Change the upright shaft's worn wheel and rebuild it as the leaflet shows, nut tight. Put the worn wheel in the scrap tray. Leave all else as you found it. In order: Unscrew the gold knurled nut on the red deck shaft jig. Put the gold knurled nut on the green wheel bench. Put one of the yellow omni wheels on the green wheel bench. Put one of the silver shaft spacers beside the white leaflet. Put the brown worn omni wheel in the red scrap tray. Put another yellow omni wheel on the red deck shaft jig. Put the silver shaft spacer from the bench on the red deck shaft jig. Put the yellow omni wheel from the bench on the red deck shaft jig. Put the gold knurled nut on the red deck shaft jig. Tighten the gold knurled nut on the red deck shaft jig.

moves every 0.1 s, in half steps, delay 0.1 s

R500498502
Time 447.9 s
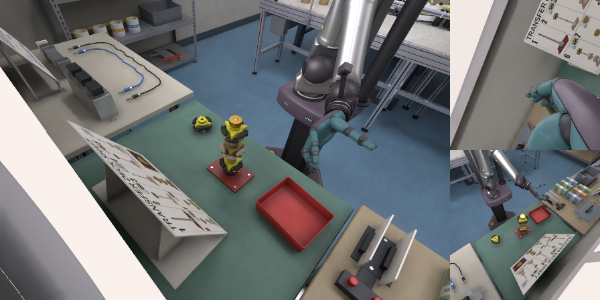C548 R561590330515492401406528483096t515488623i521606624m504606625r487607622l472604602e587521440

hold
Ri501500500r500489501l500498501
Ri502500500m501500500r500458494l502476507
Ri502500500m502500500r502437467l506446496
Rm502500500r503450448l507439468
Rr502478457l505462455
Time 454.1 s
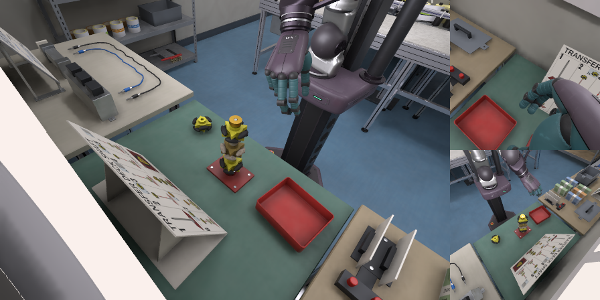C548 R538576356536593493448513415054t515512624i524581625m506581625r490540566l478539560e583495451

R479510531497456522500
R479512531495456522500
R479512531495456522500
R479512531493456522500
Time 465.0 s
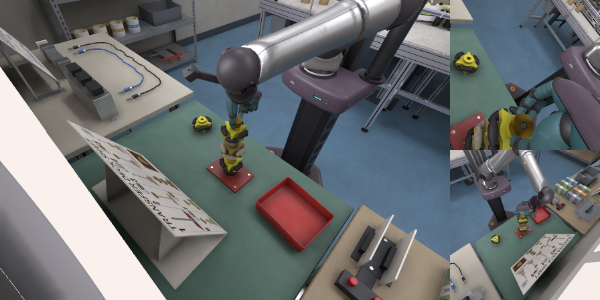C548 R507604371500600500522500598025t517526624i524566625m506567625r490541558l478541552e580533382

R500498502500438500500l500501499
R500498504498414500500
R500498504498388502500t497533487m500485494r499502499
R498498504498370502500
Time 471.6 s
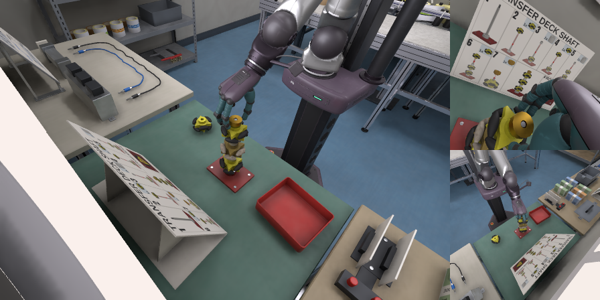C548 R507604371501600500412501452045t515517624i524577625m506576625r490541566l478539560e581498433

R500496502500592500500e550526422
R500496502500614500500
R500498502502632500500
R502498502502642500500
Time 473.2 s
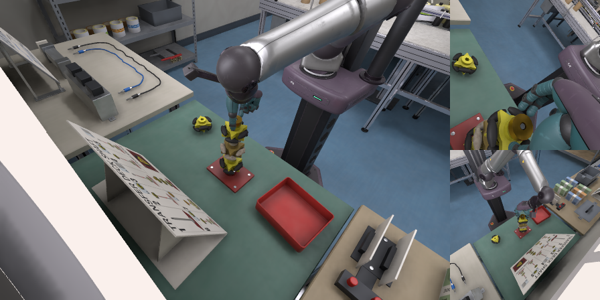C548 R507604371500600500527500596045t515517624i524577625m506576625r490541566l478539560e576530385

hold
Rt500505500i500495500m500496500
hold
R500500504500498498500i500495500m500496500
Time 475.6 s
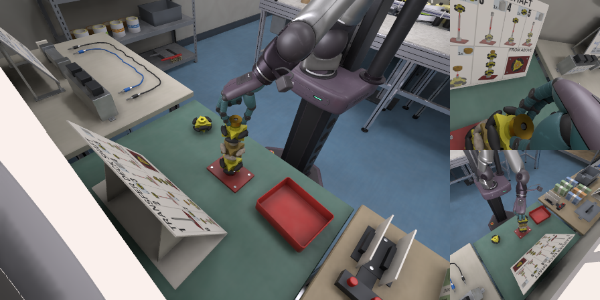C548 R506604370502600500400502495026t516524624i524564625m506565625r490541557l478541552e589501421

R502498506500426502500
R500500506500432502500
R500498506498434500500e448492552
R500498508498438500500
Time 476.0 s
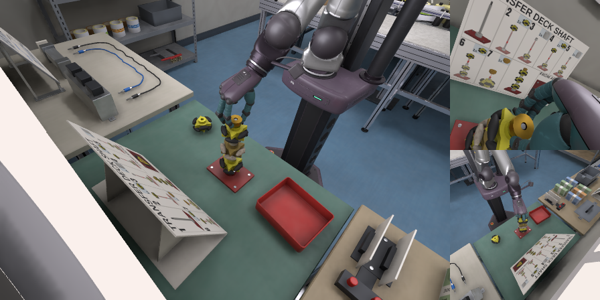C548 R507604370501600500413501450026t516524624i524564625m506566625r490542556l478542551e581498433

R500500508498438500500
R500498506498438500500e449502540
R500500506498432500500
R500498506498420500500
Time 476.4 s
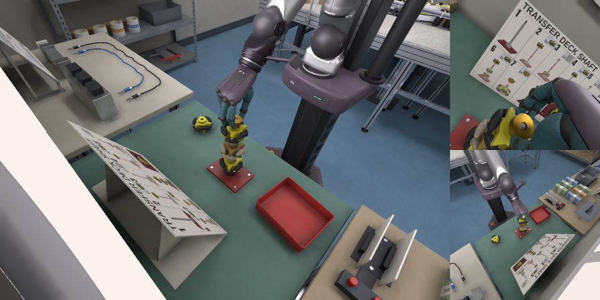C548 R507604370501600500436501423026t516524624i525565626m506566625r490542556l478542551e572497441

R498498506498408500500t500530489r499501499
R498498504498394500500
R498498504496378500500
R498498504496366498500
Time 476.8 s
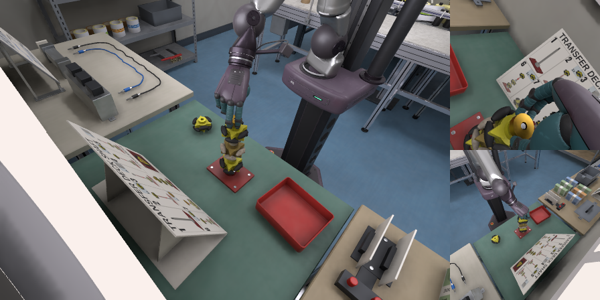C548 R507604370500600501487501401026t515524624i525564626m506566625r490543556l478542551e558501445

R498498504496358498500
R498498504498356498500
R498498504498356500500
R498498504498358500500
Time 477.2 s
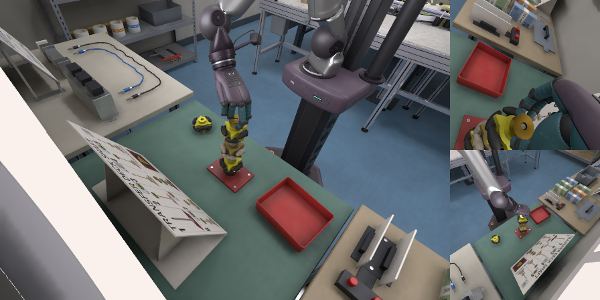C548 R507604370500600500553500415026t515524624i525564626m506566625r490543556l478542551e544507444

R498498504500358500500
R498498502500358500500
R498498502500356500500
R498498502500384498500
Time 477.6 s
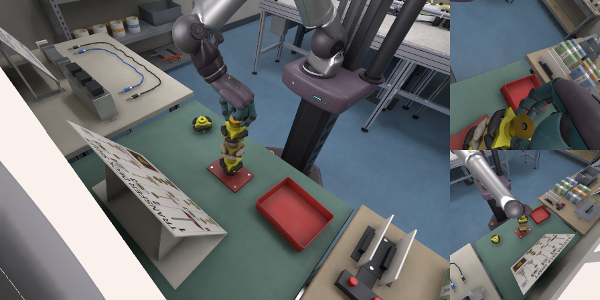C548 R507604371500600499598500479026t515524624i525564626m506566625r490543556l478542551e531519436

R498498500502428498500
hold
hold
hold
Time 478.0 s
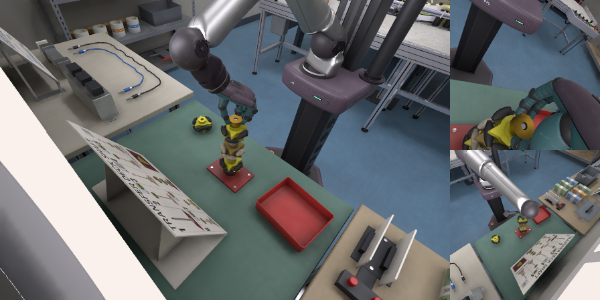C548 R507604371501600500596499529026t514524624i525564626m506566625r490543556l478542551e527525428

Rt502529490m499486494
Rt501514497i498492498m500493498
Rt500499500i500501500m501500500
R500498500498502500500t500498500i500502500m500502500
R500498502500512500500t500496500i500504500m500504500
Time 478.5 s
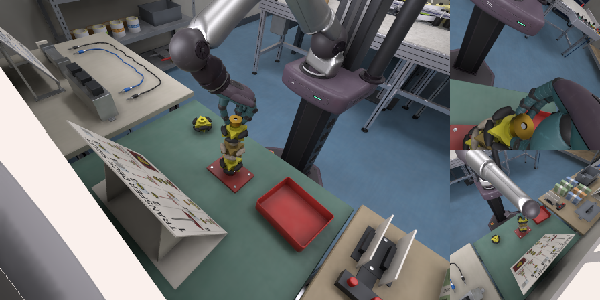C548 R507604371501600500595499530029t515523624i525566626m507568626r490543556l478542551e527525428

R502498502500550500500t500491500i500511500m500509500r500499502l500499502
R502498502500592500500t500493500i499511499r500499504l501498503
R500498504500624500500t500497500i499506499m500505499r501497505l501497504
R500498504500638498500m500501500r500499506l501499505
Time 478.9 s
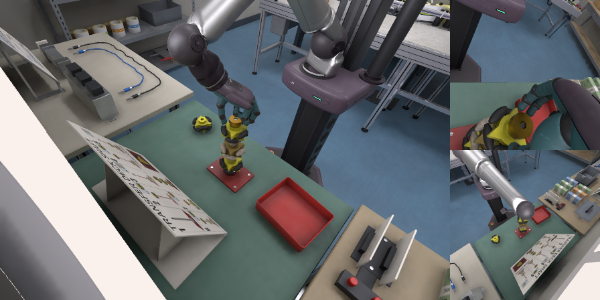C548 R507604370500600500600500501046t515516624i524577625m506577626r490541559l478540553e528523431

R500498504500644498500t500502500i500499500r500500504
R500498502500646498500r500501503l500500503
R500498502500646500500r500500502
R500498504500646500500r500500502l500500502
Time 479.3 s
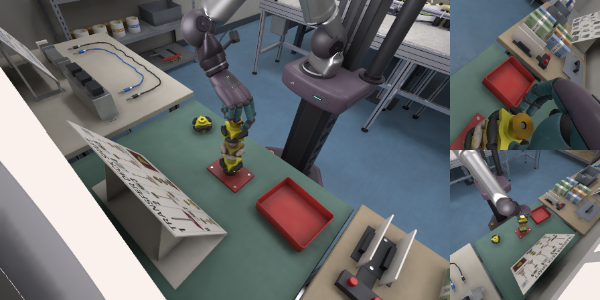C548 R507604370501600500570500429044t515517624i524577625m506577626r490541564l478539558e536513442

R500498504500644500500
R500498504498642500500r500500501
R500498504498628500500
R500498504500614502500
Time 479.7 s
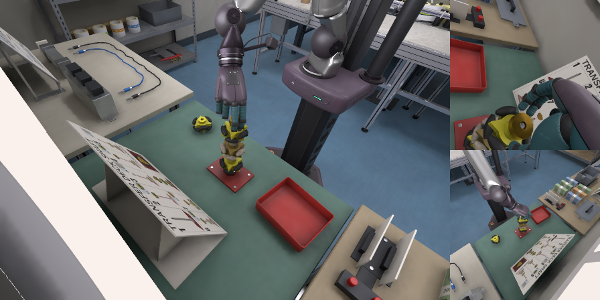C548 R506604370501600500489500401044t515517624i524577625m506577626r490541566l478539560e558501447

R500498504500600502500
R500498502500586502500
R502498502498574502500
R502496502500566502500
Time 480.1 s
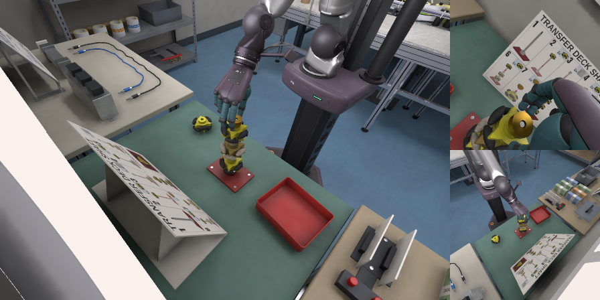C548 R506604371501600500441501420044t515517624i524577625m506577626r490541566l478539560e570498442

R502496502500562500500
R502496502500560500500e549500457
R500498502500562500500e543504459
R498498502500566502500
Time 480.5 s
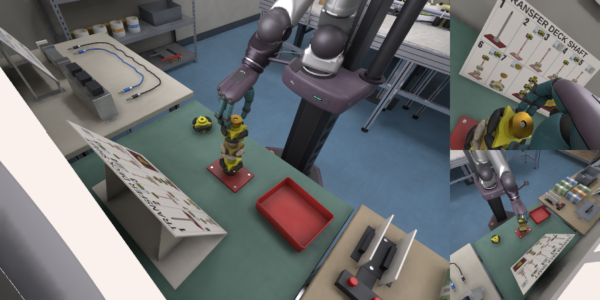C548 R507604371502600500417501444044t515517624i524577625m506577626r490541566l478539560e579497436

R498498502500568502500
R498496502500572502500
R500496502502590502500e540520429
R500496502502614500500
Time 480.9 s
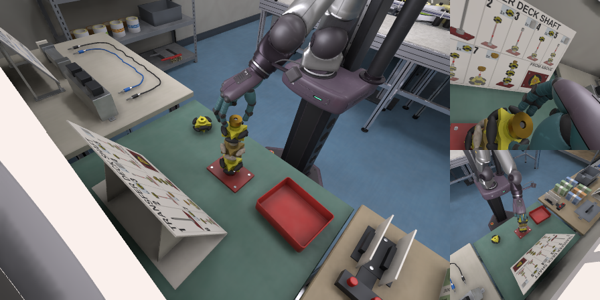C548 R506604371501600499402501482044t515517624i524577625m506577626r490541566l478539560e586499427

R500498502502632500500
R500498502502642500500
R502500502502644500500
R504502502502644500500
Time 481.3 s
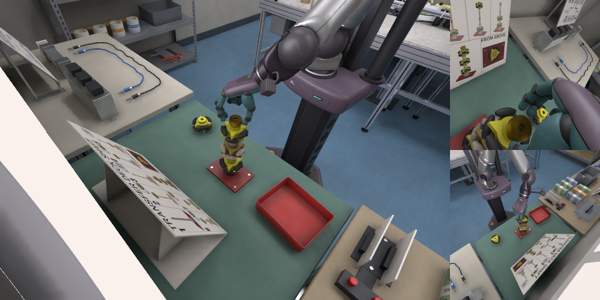C548 R506603371501600499411501546044t515517624i524577625m506577626r490541566l478539560e589505413

R504502502500644498500
R506504500500644498500
R504502500500644496500
R504504502500640496500
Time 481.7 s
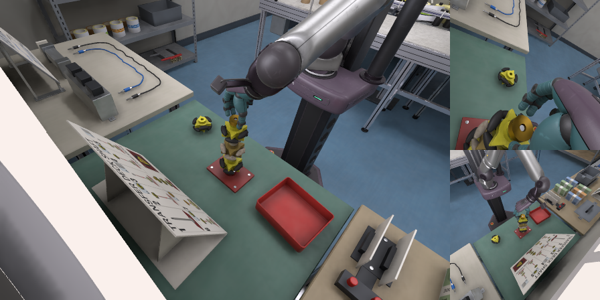C548 R506603371499600499473500596044t515517624i524577625m506577626r490541566l478539560e585517395

R502502502500604496500
hold
R502500502498522496500
hold
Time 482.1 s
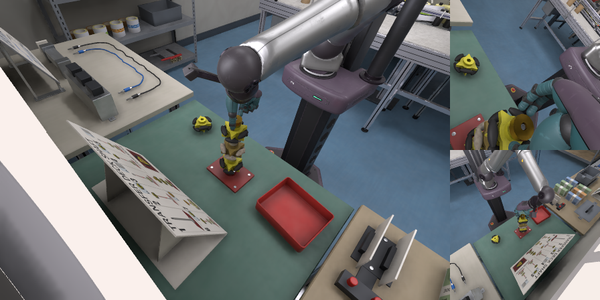C548 R506603371500600500527500596044t515517624i524577625m506577626r490541566l478539560e574527387

hold
hold
hold
hold
R502502504
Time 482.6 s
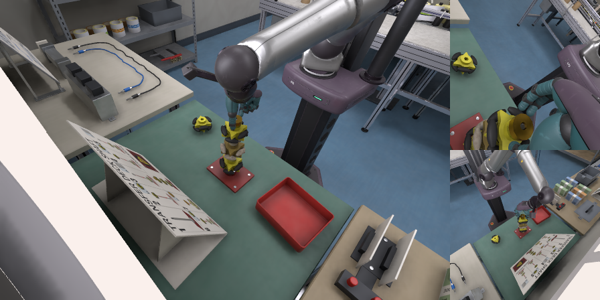C548 R507603371500600500528500596044t515517624i524577625m506577626r490541566l478539560e574527387

hold
hold
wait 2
R500496502t500504500i500495500m500494499
hold
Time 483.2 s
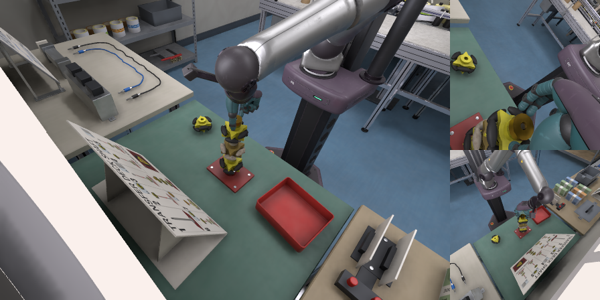C548 R507604371500600500528500596044t515518624i524577625m506577626r490541566l478539560e574527387

R500496502500498500500t500504500i500495500m500495500
R500496502500496500500t500503500i500496500m500496500
Rt500503500i500496500m500496500
R500498502500496500500t500503500i500496500m500495500
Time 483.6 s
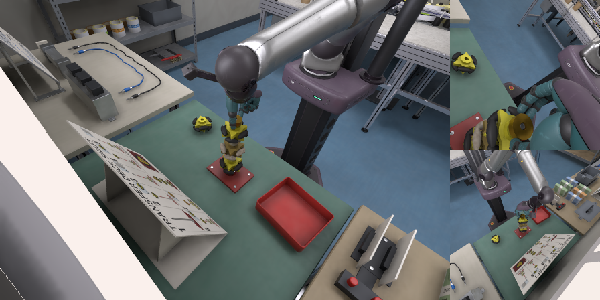C548 R507603371501600500526500596033t515522624i524570625m506569625r490541566l478539560e574527387

Rt500501500i500496500m500496500
R500500504500496502500t500499500i500495500m500501500
Rt501507499i499498499m500497499
R500500502500488500500t502520495i498492498m499491497r500500498l501500498
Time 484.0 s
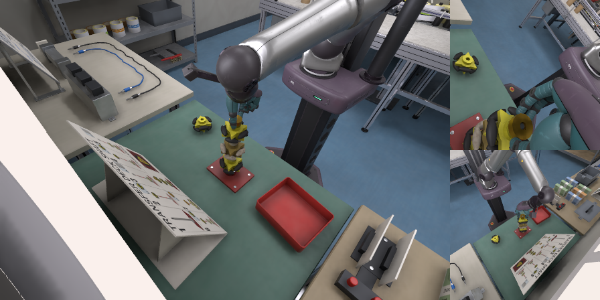C548 R507603371500600500525500597030t515522624i524567626m506568625r490541566l478539560e574527387

R500498502498452500500t502525493i498490497m499488496r500500497
R500498502498410500500l501500497
R500498504498378500500i499488497m500489496r500500497
R500498504500362502500t502525492i499487496m500488495r500500497l501500497
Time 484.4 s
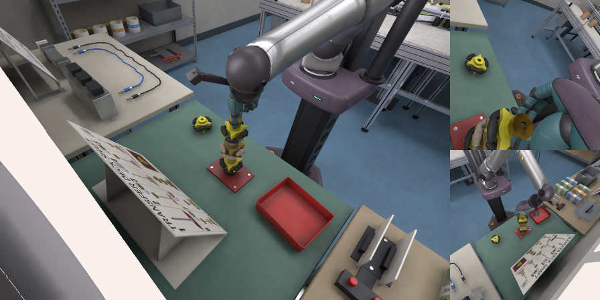C548 R507604371500600499495501600027t515525624i523567625m505566625r490541563l479539557e581521392

R500498504502358502500t502528491i499486496m500487495
R500498502500356502500t503532489i498485495m500486494r500500497l500500498
R500498502500358502500t503533488i498485495m500485494l500500498
R500498502500358502500r500501497l500500498
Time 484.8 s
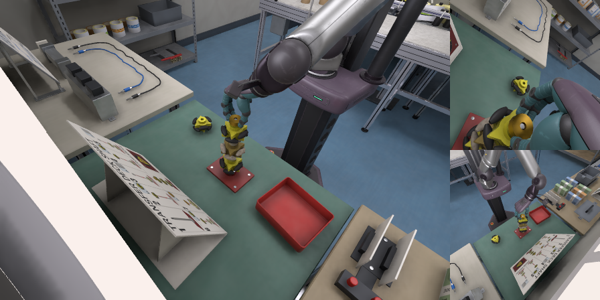C548 R506603371501600500432501573026t515524624i524566625m506565625r490540560l479539555e589512402

R500498502500358502500m500486494l500501498
R502498502500360502500
R502498502498382502500r499501499l500501499
R502498504498404502500
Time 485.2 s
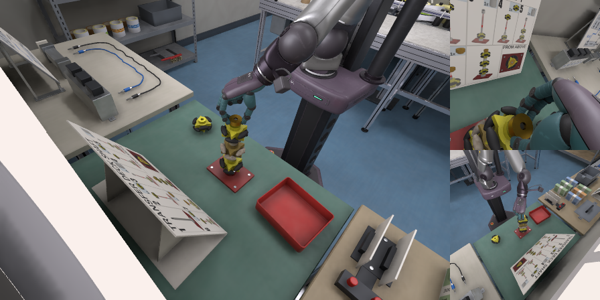C548 R506603371501600500400501492026t515525624i524566625m506565625r490541557l479540552e586500426

R500498504498424500500
R500498504498432500500i497484495r500501499l500501499
R500498504498436500500
R500498504498438500500e455496547
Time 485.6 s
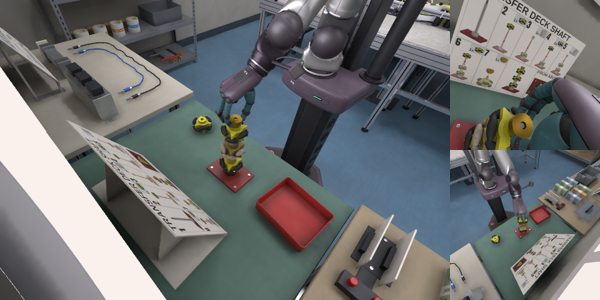C548 R507603371501600500414501449026t515525624i524566625m506566625r490542556l478541551e579497436

R500498504500440500500
R500498504500442500500
R500498504498440500500
R500500504498430500500e439508534
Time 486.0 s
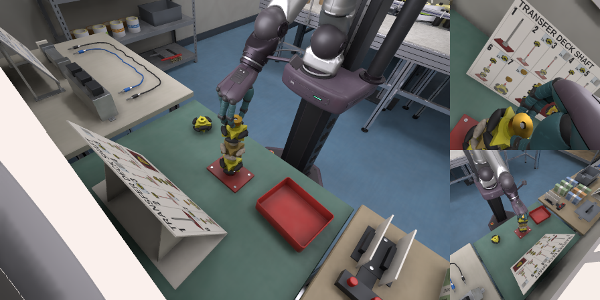C548 R506603371500600501433501426026t515525624i523567625m506566625r490543556l478542551e573497441

R500498502498418498500
R500498502498404498500t501531488
R500498502498388498500
R500498502498374498500
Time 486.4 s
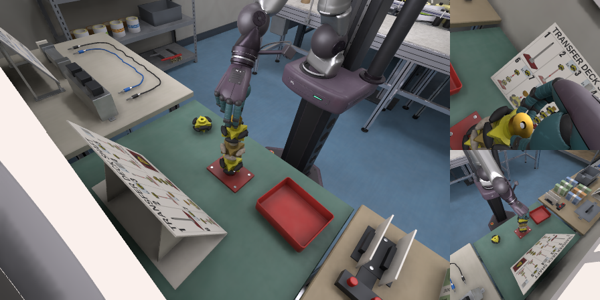C548 R507603371499600501477501403026t515526624i523567625m506566625r490543556l478542551e560500447

R500498502498364498500
R500498502498358496500
R500498504498356496500
R500498504500356498500
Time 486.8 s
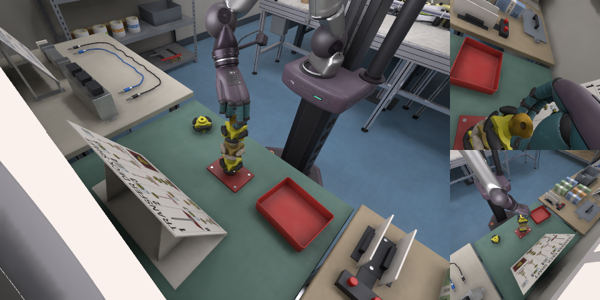C548 R507603370499600500542501409026t515525624i523567625m506566625r490543556l478542551e546506447

R500498504500356498500
R500498504502358498500
R500498504502358498500
R500498504502366500500
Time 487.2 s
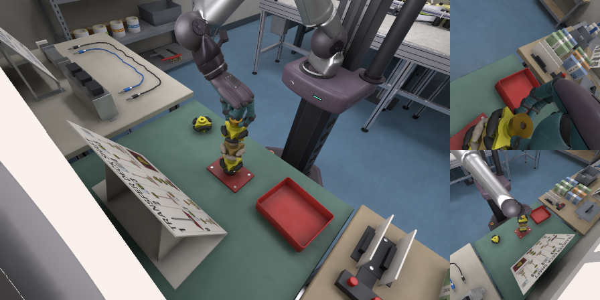C548 R507603370499600499595500468026t515525624i523567625m506566625r490543556l478542551e531518440

R500498504502402500500
hold
hold
R500498502502494498500
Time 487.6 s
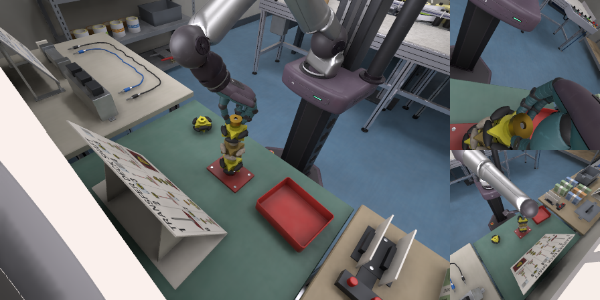C548 R507603371500600499596501529026t515525624i523567625m506566625r490543556l478542551e526525430

hold
hold
hold
Rt500516496i499491498m500492498
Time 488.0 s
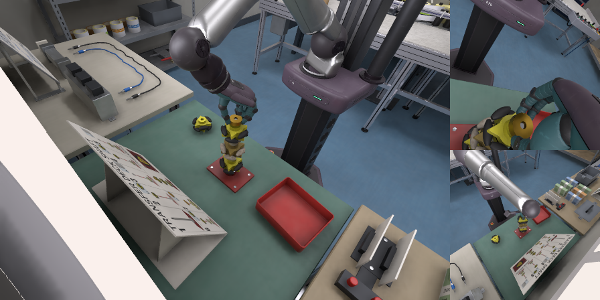C548 R507603370501600500595500530026t515525624i523567625m506567625r490543556l478542551e526526430

Rt501500500i500499500m500499500
R500498504500502502500t500498500i500502500m500502500
R500498504500512502500t500496500i500504500m500504500
R500500504500548500500t500492500i500509500m500509500r500499502l500499501
R502500502500592500500i500509500m500509499r500497503l501497503
R500498502500624500500t500496500i500504500m500505500r500498506l501498505e532450563
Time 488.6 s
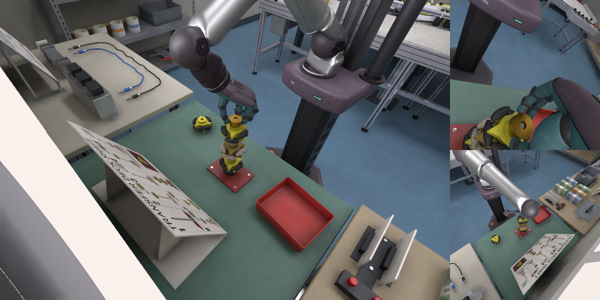C548 R507603370500600500597500523036t515520624i524572626m506572626r490542556l478541551e526525431

R502496502500638500500m500501500r500499504
R500496502498644500500t500501500r500500503l500500502
R500498502498644498500r500500502l500500502
R498498502498646500500r500500502
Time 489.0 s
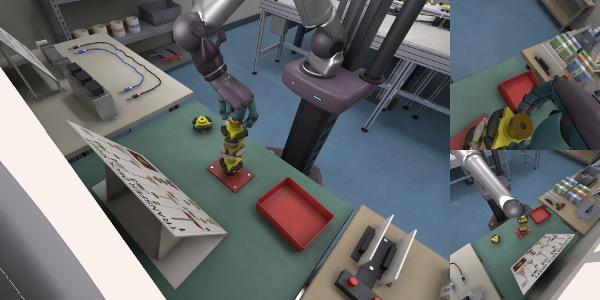C548 R507603370500600501588501453045t515516624i524576626m506577625r490540562l478539556e533516441

R500498502498644500500r500500502
R500498504498646500500r500500502l501500502
R500498504498642500500r500500502
R500498506498628500500r500500502
